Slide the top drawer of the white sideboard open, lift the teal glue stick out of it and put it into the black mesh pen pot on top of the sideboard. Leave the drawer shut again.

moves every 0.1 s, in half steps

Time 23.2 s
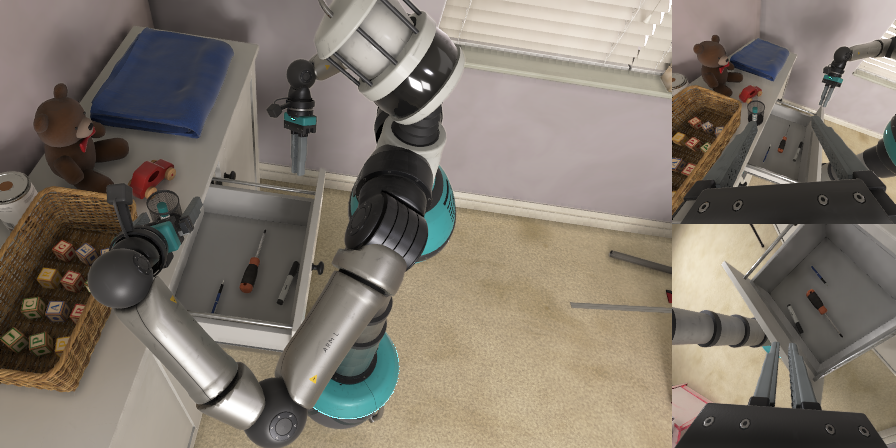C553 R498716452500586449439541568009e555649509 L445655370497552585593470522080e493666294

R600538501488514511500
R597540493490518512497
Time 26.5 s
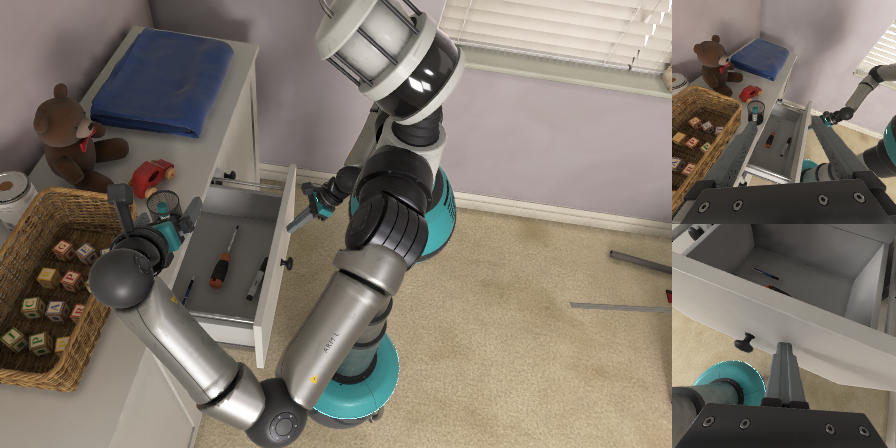C553 R488763443438577486478500597000e556678497 L445655370497552585593471522080e493666294

R396500510
R398500510
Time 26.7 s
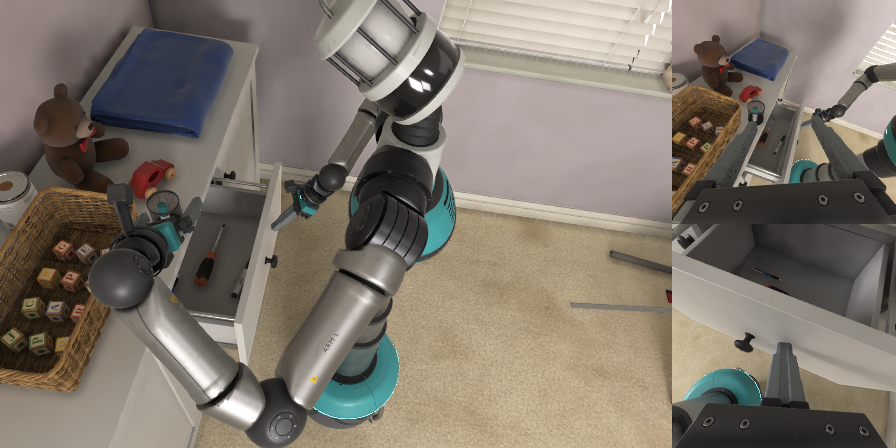C553 R477763444438577485478501597000e550680497 L445655370497552585593471522080e493666294

R400500512
R400500512
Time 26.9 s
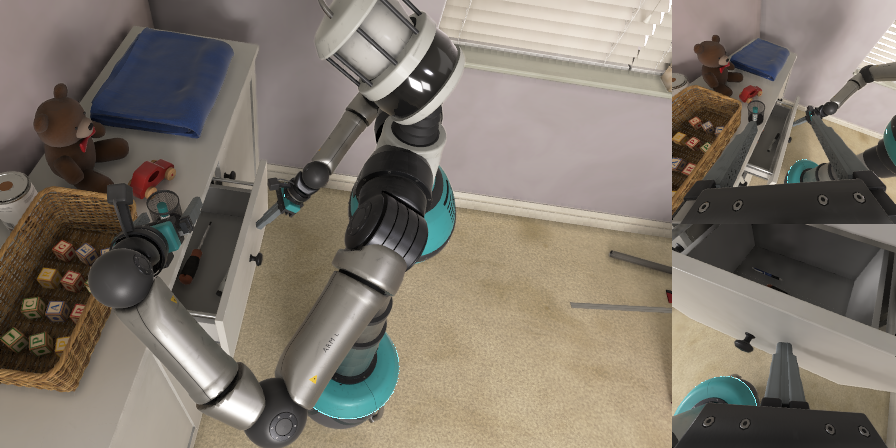C553 R467763445438577485478501597000e543681495 L445655370497553585593471522080e493666294

R400500512502500502500
R402500511
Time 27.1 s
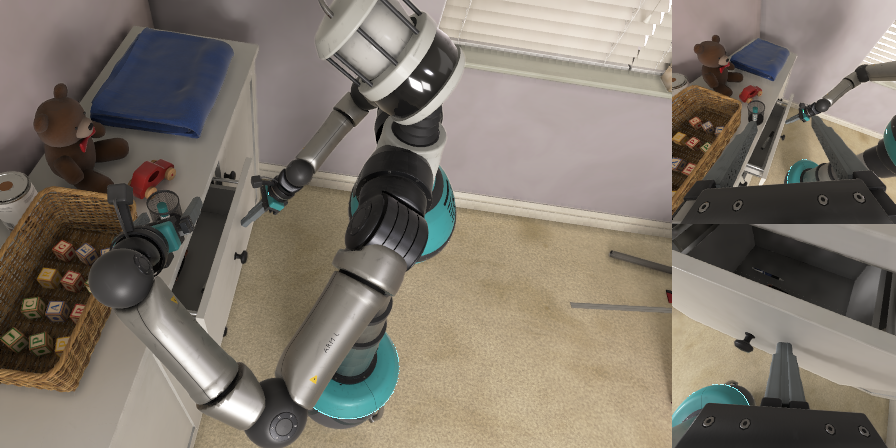C553 R456763446438577485478500597000e535681493 L445655370497553585593471522080e493666294

R410500510
R426500508
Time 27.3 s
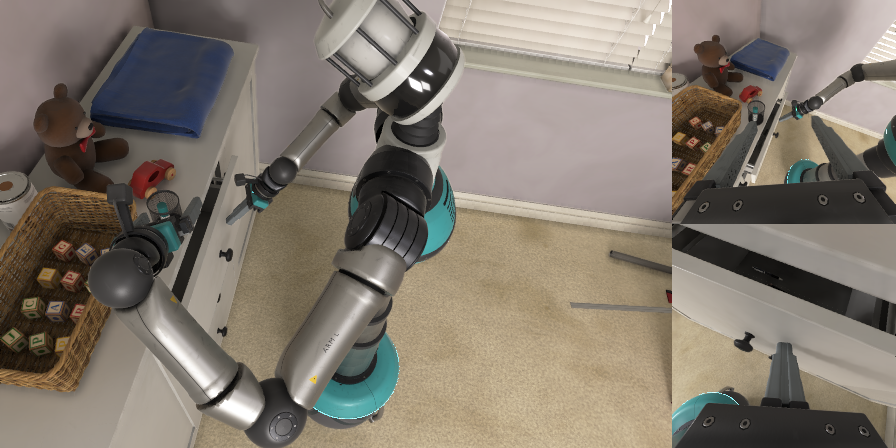C553 R446763447438577486478500597000e528681491 L445655370497553585593471522080e493666294

R442498505
R458500504
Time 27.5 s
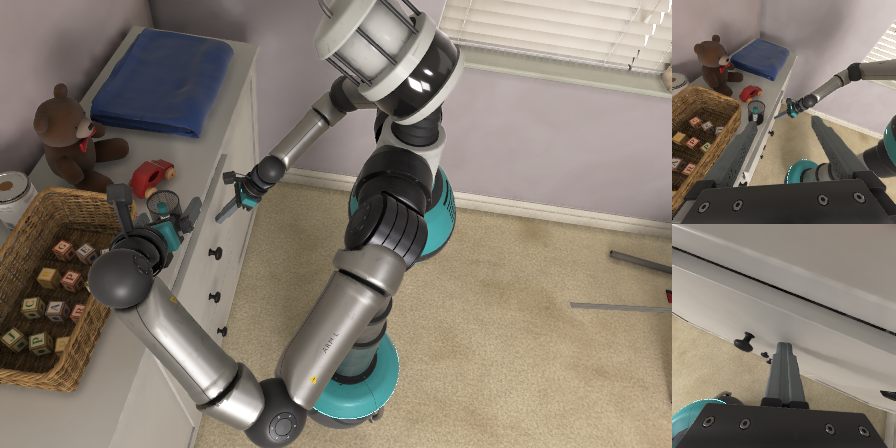C553 R440763448438577486478500597000e523681489 L445655370497553585593471522080e493666294

R466500503
R470500504
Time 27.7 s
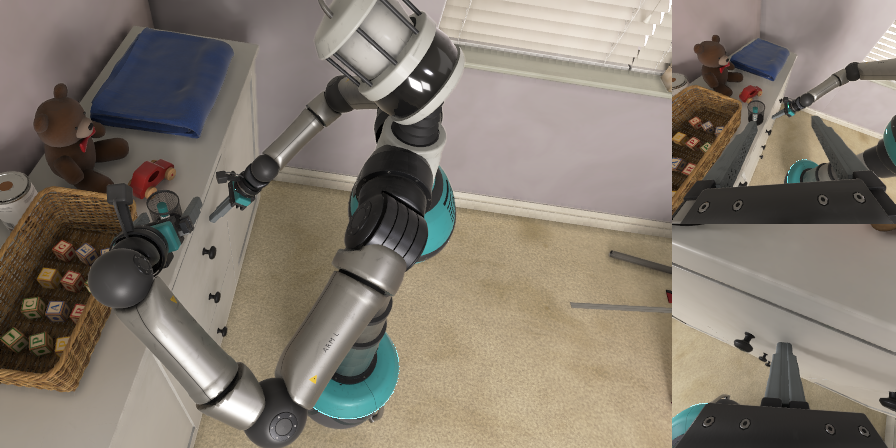C553 R436763448437577486478500597000e521680488 L445655370497553585593471522080e493666294

R478500502
R490500502
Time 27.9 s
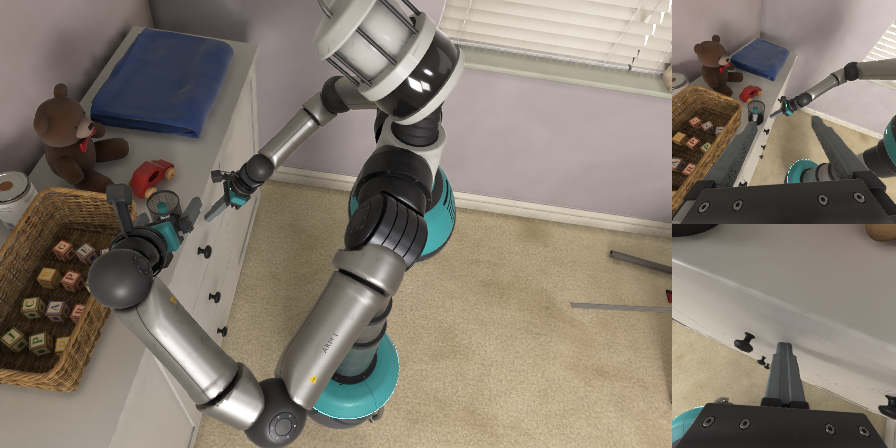C553 R433763449437577486478500598000e519680487 L445655370497552585593471522080e493666294

hold
hold
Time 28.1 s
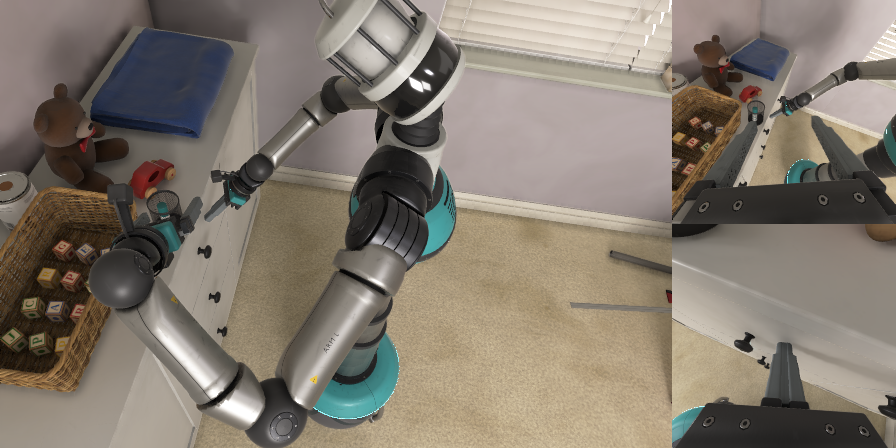C553 R433763449437577486478500598000e518680487 L445655370497552585593471522080e493666294

hold
hold
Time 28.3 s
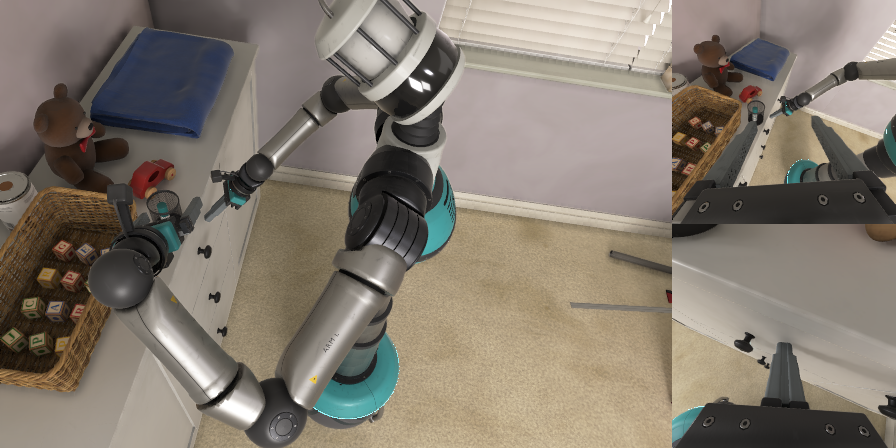C553 R433763449437577486478500598000e518680487 L445655370497552585593471522080e493666294

hold
hold
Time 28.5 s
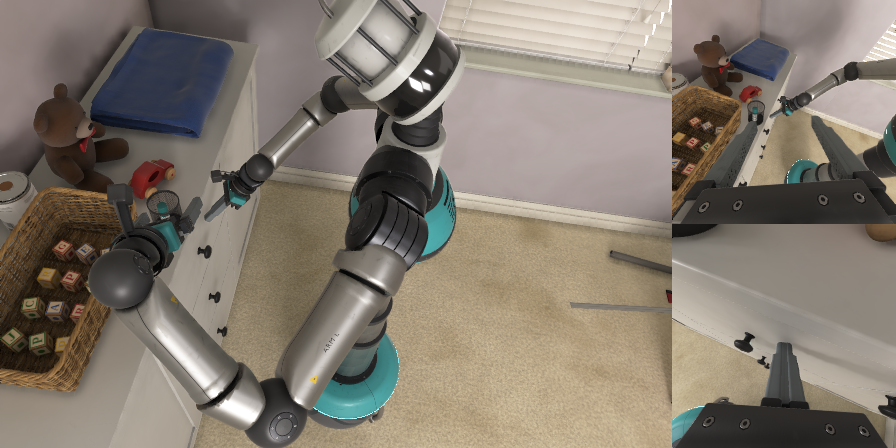C553 R433763449437577486478500598000e518680487 L445655370497552585593471522080e493666294

hold
hold
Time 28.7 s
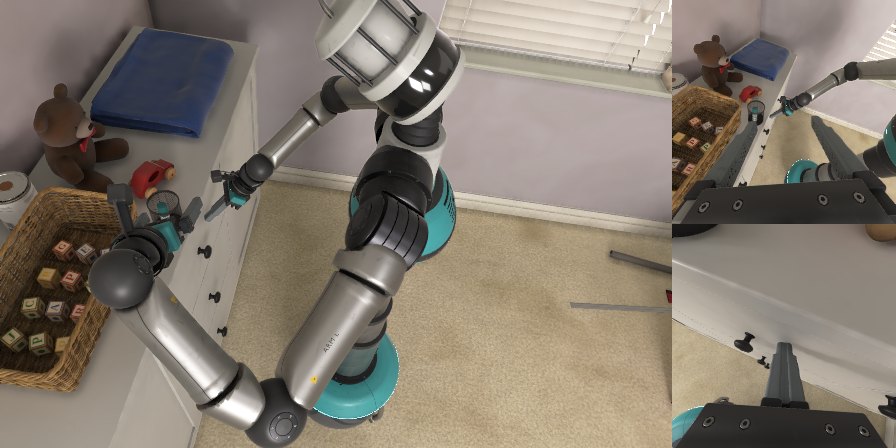C553 R433763449437577486478500598000e518680487 L445655370497552585593471522080e493666294

hold
hold
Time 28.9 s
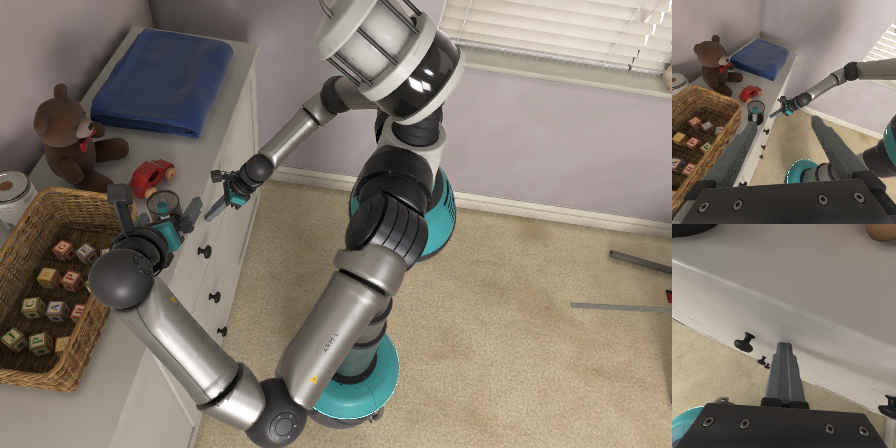C553 R433763449437577486478500598000e518680487 L445655370497552585593471522080e493666294

hold
hold
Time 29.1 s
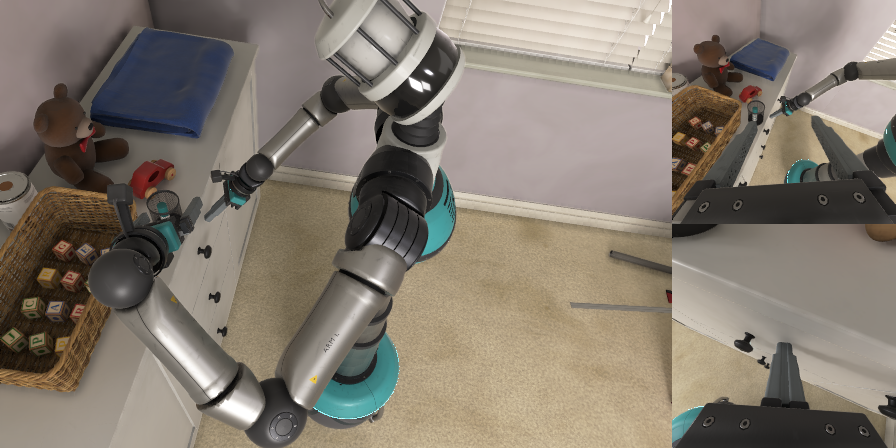C553 R433763449437577486478500598000e518680487 L445655370497552585593471522080e493666294

hold
R516492499500500500516
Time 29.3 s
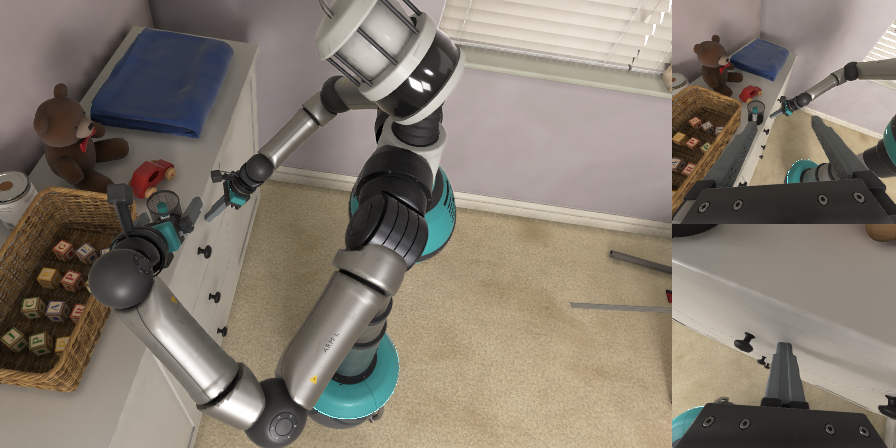C553 R433763449437577486478500598000e518680487 L445655370497552585593471522080e493666294

R538482497500500500540
R562474496500500500540
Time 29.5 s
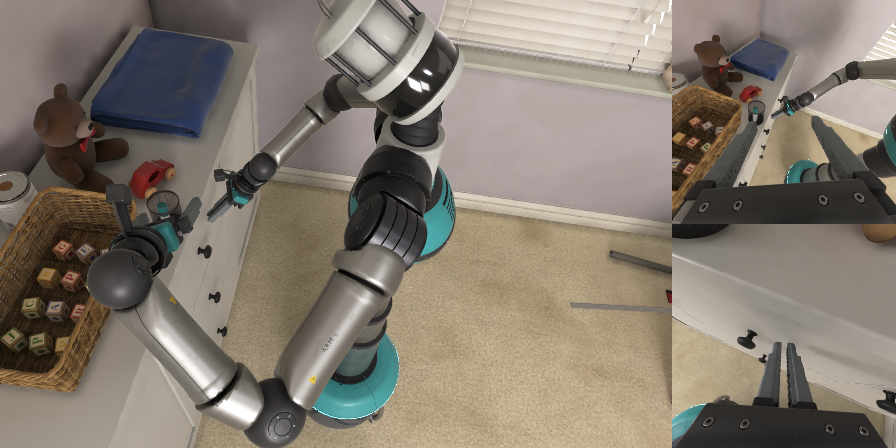C553 R437761448438577486478500597012e521679489 L445656370497552585593470522080e493666294

R572468494500500500540
R574466492500500500540
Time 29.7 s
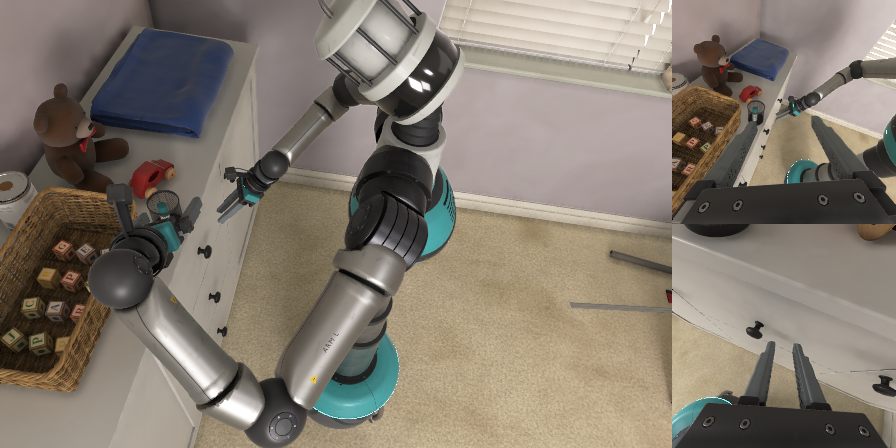C553 R445757448437577486478500597030e527678493 L445655370497552585593471522080e493666294

R568468493500500500540
R554474495498500500540
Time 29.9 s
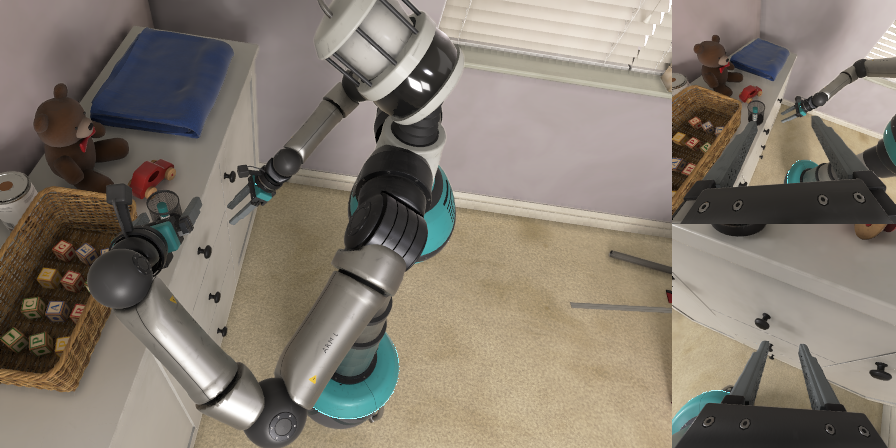C553 R452754447438577486478500597048e533676496 L445655370497552585593470522080e493666294

R540482496498500500532
R522492498500500500500
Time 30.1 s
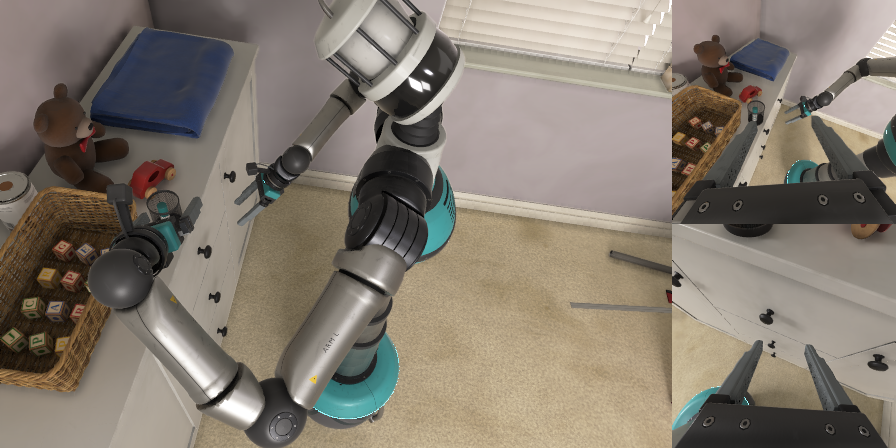C553 R457752446437577485478500598066e536675498 L445655370497552585593471522080e493666294

hold
hold
